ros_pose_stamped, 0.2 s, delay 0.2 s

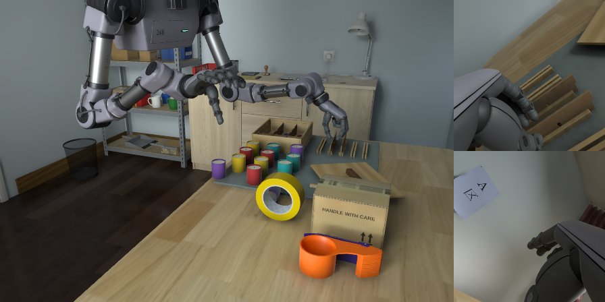R 475 -245 295, 80 -29 -53, 53 -7 84, 96, tips 15 -12 123, 26 105 124, 5 106 125, -16 106 122, -40 102 103. L 557 350 59, 0 0 -100, -98 -21 0, 17, tips 15 -31 124, 22 -63 125, 5 -63 125, -11 -40 66, -27 -37 59. Base. Camera 979 -981 496, -54 77 -35, 82 57 -2
right_pose: {position: {x: 0.4751, y: -0.2447, z: 0.2955}, orientation: {x: 0.687, y: 0.541, z: 0.256, w: 0.412}}
right_gripper: {position: 0.0960}
right_thumb: {thumb_x: 0.0150, thumb_y: -0.0120, thumb_z: 0.1231}
right_index: {index_x: 0.0259, index_y: 0.1054, index_z: 0.1244}
right_middle: {middle_x: 0.0050, middle_y: 0.1063, middle_z: 0.1253}
right_ring: {ring_x: -0.0161, ring_y: 0.1062, ring_z: 0.1217}
right_little: {little_x: -0.0397, little_y: 0.1020, little_z: 0.1032}
left_pose: {position: {x: 0.5566, y: 0.3498, z: 0.0585}, orientation: {x: 0.778, y: -0.628, z: 0.000, w: 0.001}}
left_gripper: {position: 0.0166}
left_thumb: {thumb_x: 0.0148, thumb_y: -0.0310, thumb_z: 0.1242}
left_index: {index_x: 0.0219, index_y: -0.0627, index_z: 0.1252}
left_middle: {middle_x: 0.0050, middle_y: -0.0626, middle_z: 0.1251}
left_ring: {ring_x: -0.0113, ring_y: -0.0398, ring_z: 0.0658}
left_little: {little_x: -0.0270, little_y: -0.0375, little_z: 0.0591}
base: {forward: 0.0000, left: 0.0000, turn_left: 0.000}

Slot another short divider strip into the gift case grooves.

right_pose: {position: {x: 0.4752, y: -0.2448, z: 0.2955}, orientation: {x: 0.687, y: 0.541, z: 0.256, w: 0.412}}
left_pose: {position: {x: 0.5570, y: 0.3498, z: 0.0437}, orientation: {x: 0.778, y: -0.628, z: 0.001, w: 0.000}}
left_gripper: {position: 0.0165}
left_thumb: {thumb_x: 0.0149, thumb_y: -0.0316, thumb_z: 0.1242}
left_index: {index_x: 0.0222, index_y: -0.0630, index_z: 0.1252}
left_middle: {middle_x: 0.0050, middle_y: -0.0624, middle_z: 0.1251}
left_ring: {ring_x: -0.0114, ring_y: -0.0399, ring_z: 0.0657}
left_little: {little_x: -0.0272, little_y: -0.0375, little_z: 0.0589}
base: {forward: 0.0000, left: -0.0001, turn_left: 0.000}
